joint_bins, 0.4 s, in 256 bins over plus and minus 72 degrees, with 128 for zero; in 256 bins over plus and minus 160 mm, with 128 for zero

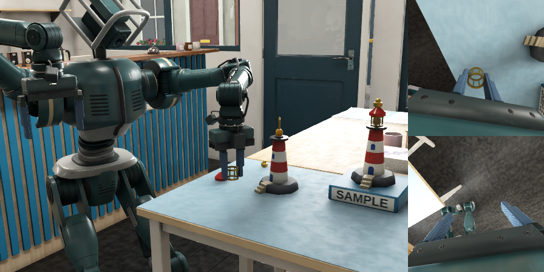R joints -20 136 30 103 -48 83 -149, 411 -298 275, 0 0 -100, 0 -100 0, 110. L joints 99 20 -102 69 101 -85 35, 561 107 116, 1 0 -100, 22 98 0, 33. Torso joints 314. Base. Camera 1436 -620 497, -78 57 -24, 59 80 -3

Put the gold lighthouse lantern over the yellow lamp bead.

128 128 128 128 128 128 128 255 143 150 131 141 134 114 120 0 128 128 128 128
